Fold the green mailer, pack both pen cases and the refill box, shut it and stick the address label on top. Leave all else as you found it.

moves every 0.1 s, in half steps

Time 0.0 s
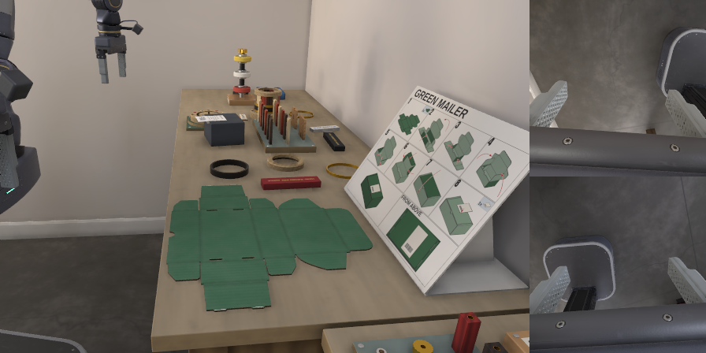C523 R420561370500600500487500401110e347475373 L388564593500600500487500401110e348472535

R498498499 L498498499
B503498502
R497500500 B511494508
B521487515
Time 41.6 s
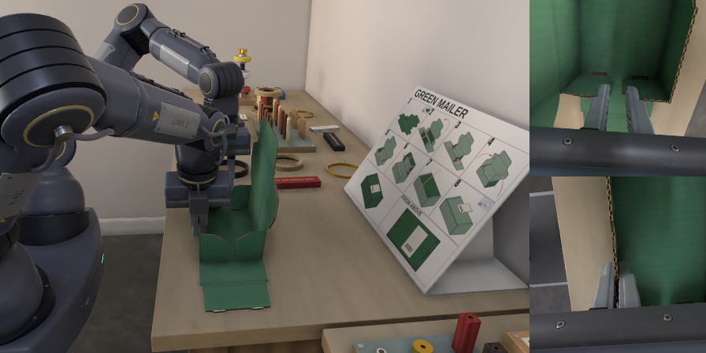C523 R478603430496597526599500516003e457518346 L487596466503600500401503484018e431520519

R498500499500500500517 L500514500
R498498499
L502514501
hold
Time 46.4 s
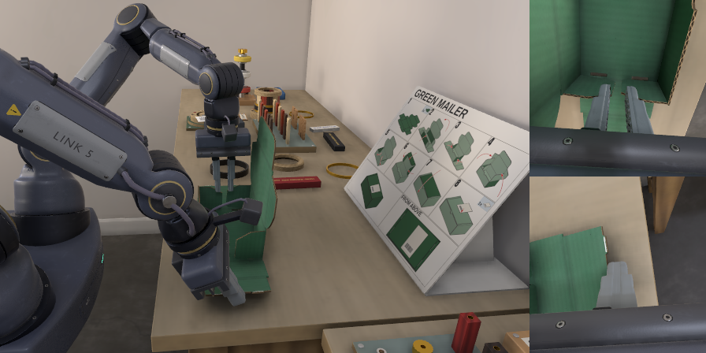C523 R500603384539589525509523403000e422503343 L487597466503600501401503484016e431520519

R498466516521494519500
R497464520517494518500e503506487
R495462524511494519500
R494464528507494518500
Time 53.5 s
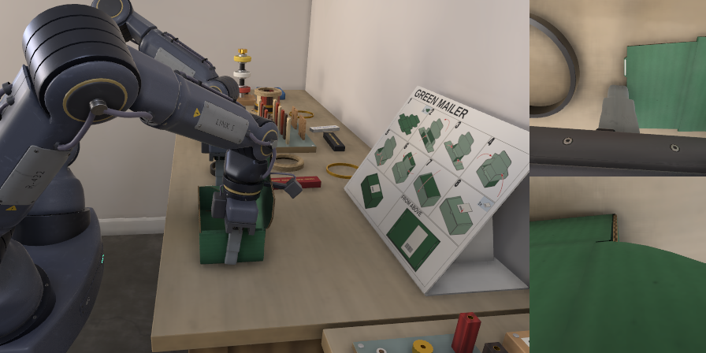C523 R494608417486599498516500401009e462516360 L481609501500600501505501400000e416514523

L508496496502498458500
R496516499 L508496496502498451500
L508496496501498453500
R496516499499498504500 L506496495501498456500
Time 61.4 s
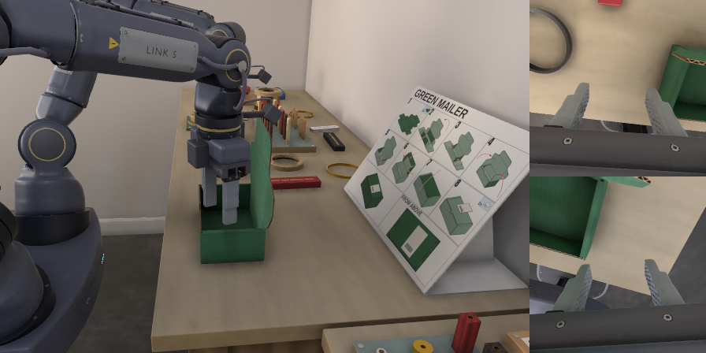C523 R490578403500600500559500419062e436504349 L488579493501600500521499402062e413507515

R492496471499442502500 L593508559
R492496471499440502500 L609518538
R490496470500438500500 L615524515
R489496471500438500500 L607526502
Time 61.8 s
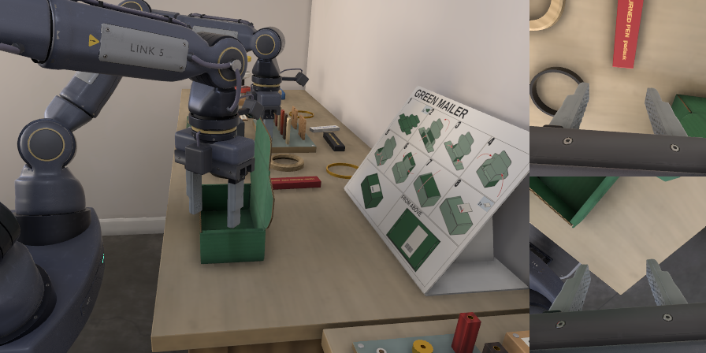C523 R489577397499600500588500453062e431503346 L510582502499600499522499402062e433519516

R490496470500440500500 L565516497
R492498474500446500500 L520506497
R492496484500466500500 L500498497
R496498495
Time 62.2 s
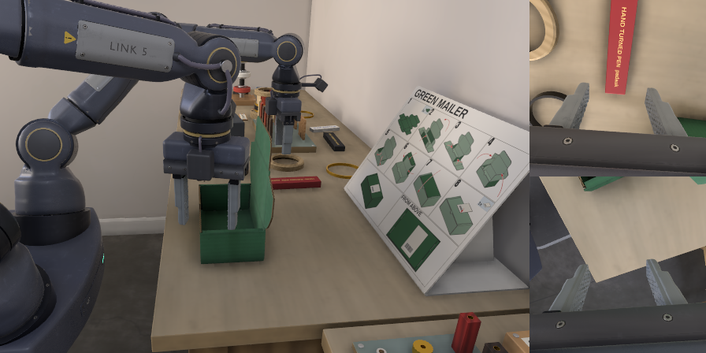C523 R487577392499600500599501489062e427503345 L519584502500600500522500402062e441524514

hold
hold
L516536502500502500496
L532574507
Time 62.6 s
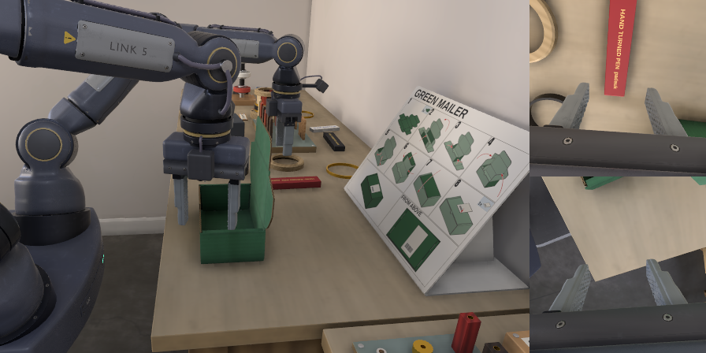C523 R487577392499600500599501490062e427503345 L520587502500600500521500402062e443525513

L531596506e537550511
L516588505
L506568502
L500536500
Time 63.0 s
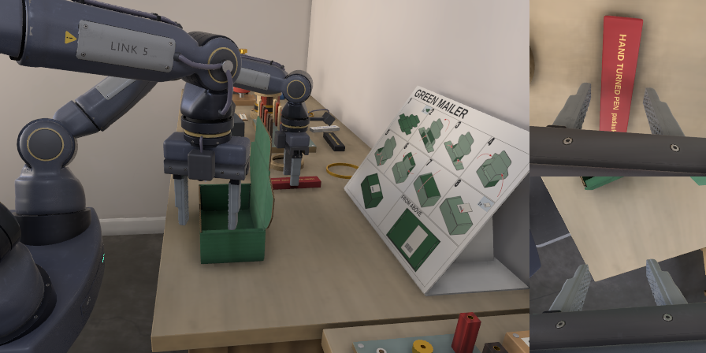C523 R488577392499600500599501490062e427502345 L525606503500600500521500402058e449534515

L497514500
hold
L498498499
L498498499500500500496
hold
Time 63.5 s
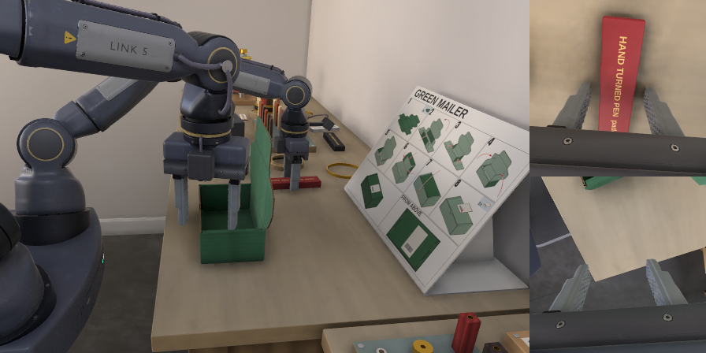C523 R488577392499600500599501490062e427503345 L525608504500600500521500402058e449534516

hold
hold
L498498499501500498496
hold
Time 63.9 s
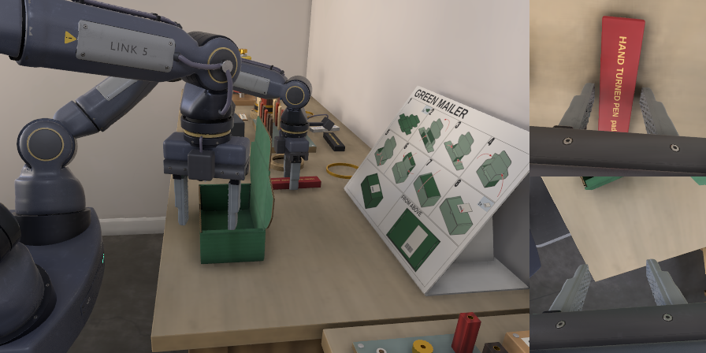C523 R488577392499600500599501490062e427503345 L525608503500600501521500402050e449534516

L497498500500500500496
hold
L498498499498500499496
L498498499
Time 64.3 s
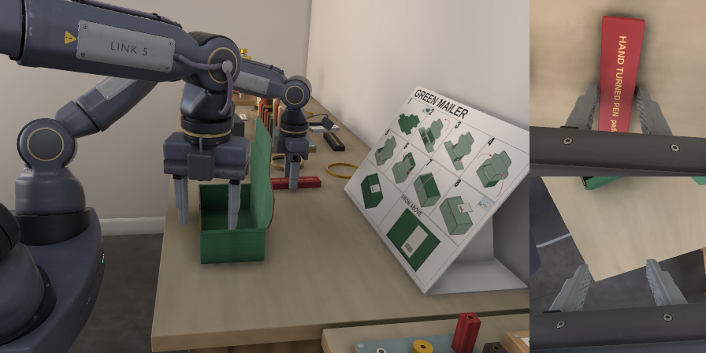C523 R488577392499600500599501490062e427503345 L525608503501600500521500402042e449534516

L498498499500500500496
hold
L498500499500502500496
hold
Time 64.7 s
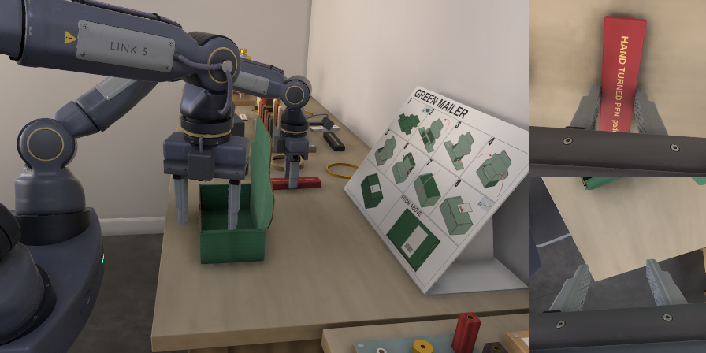C523 R488577392499600500599501490062e427503345 L525608503500600500520500402036e449534516

L497498500500500500496
hold
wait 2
L494450501
L482406501500502500500
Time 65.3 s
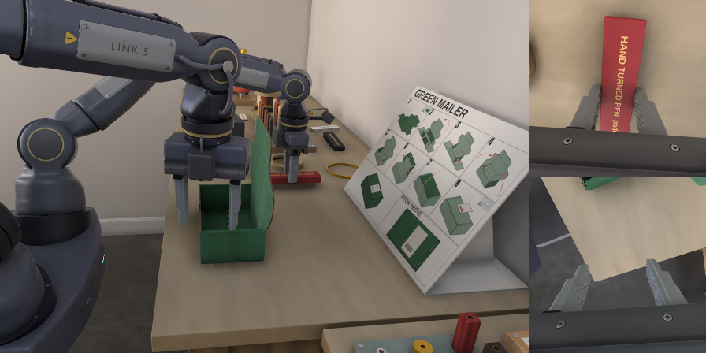C523 R488577392499600500599501490062e427503345 L524601504500600500520500402035e448533515

L449402501500512500500
L416426501500524500500
L399448503500528500500e409444526
L389460500500530500500
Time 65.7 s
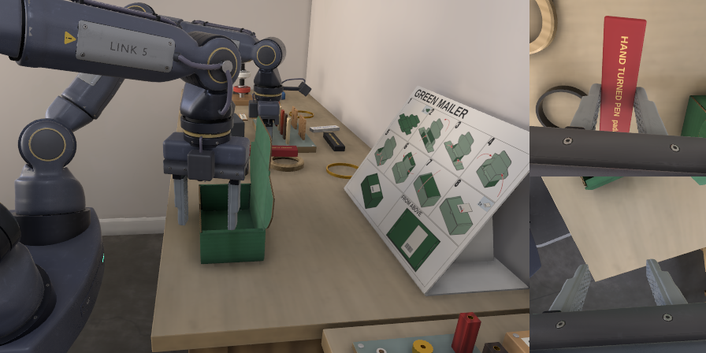C523 R487577392499600500599501490062e427503345 L506586504501600500503500400035e432519518

L388468498499532502500
L390468492500536503500
L406472478500542503500
L428480465500550500500
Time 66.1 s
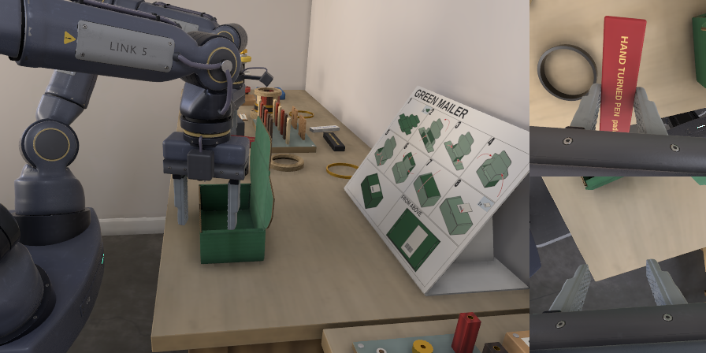C523 R487577392499600500599501489062e427503345 L486580501501600500478500402035e411509518

L449486461500556500500
L462490458499560502500
L471492452499558502500
L476494446500560500500
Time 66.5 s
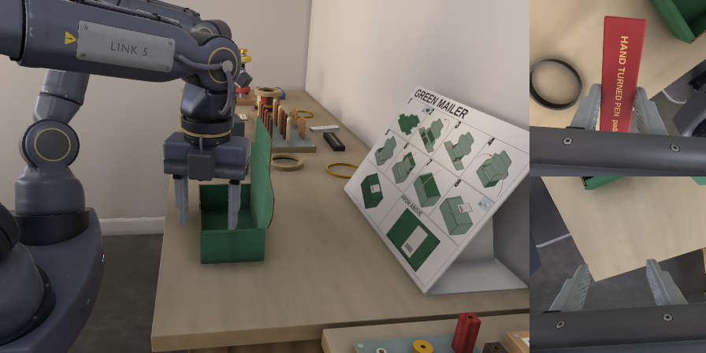C523 R488577392499600500599501489062e427503345 L477578491500600500434500425035e404505515

L484494442500560500500e509504505
L491498440500558500500
L501502423500550500500
L515504405500540500500
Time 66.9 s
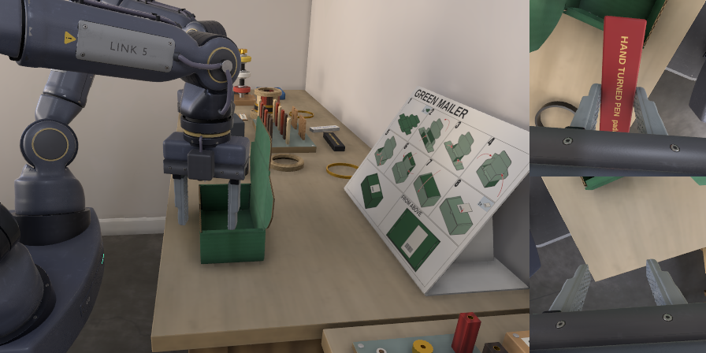C523 R488577392499600500599501490062e427503345 L476578478500600500411500454035e409507516

L528508395500534500500
L538514395500528500500
L542514393498528499500
L538512401498526499500
